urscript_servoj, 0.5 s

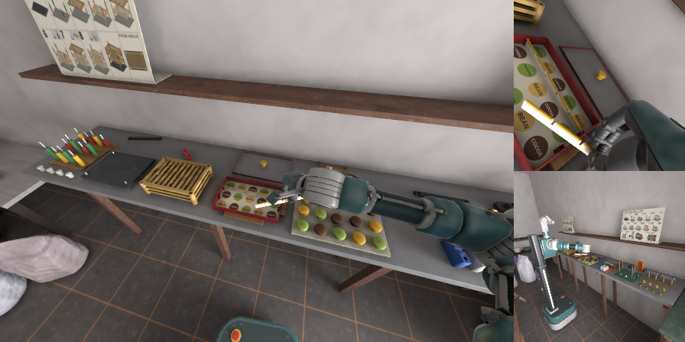R joints 75 48 -85 128 42 -74 62, 477 -48 73, 6 -3 -100, 93 37 5, 0, tips 16 40 124, 23 53 125, 7 52 125, -10 42 56, -22 42 51. Torso joints 640. Base. Head 9 46. Camera 133 8 543, 69 11 -72, 15 -99 0
servoj([1.3091, 0.8298, -1.4790, 2.2380, 0.7360, -1.2951, 1.0833])
rq_move(255)
set_thumb([0.016, 0.040, 0.124])
set_index([0.023, 0.053, 0.125])
set_middle([0.007, 0.052, 0.125])
set_ring([-0.010, 0.042, 0.056])
set_little([-0.022, 0.042, 0.051])
set_torso([0.640])
set_base([0.000, 0.000, 0.0000])
set_head([0.1487, 0.7984])

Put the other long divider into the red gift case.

servoj([1.2813, 0.3340, -1.5134, 2.0602, 0.5665, -1.7589, 1.5736])
set_thumb([0.016, 0.049, 0.121])
set_index([0.022, 0.048, 0.123])
set_middle([0.006, 0.048, 0.123])
set_ring([-0.011, 0.043, 0.056])
